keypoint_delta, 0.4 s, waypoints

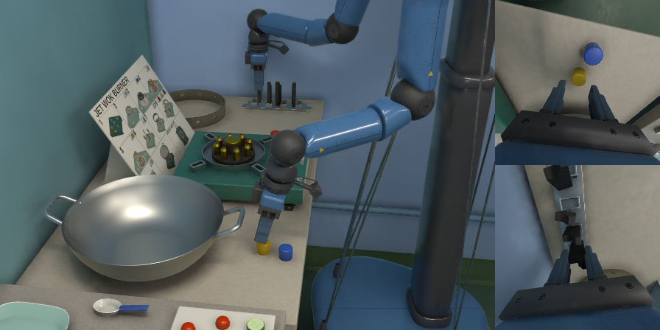R 26 782 1955, 0 100 0, -9 0 -100, 30. L 20 807 1130, -24 97 4, -16 0 -99, 45. Base. Camera 866, -1 49 87, 100 2 0

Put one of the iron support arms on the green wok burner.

R475456440492500471508500531 L500500500 B500500500
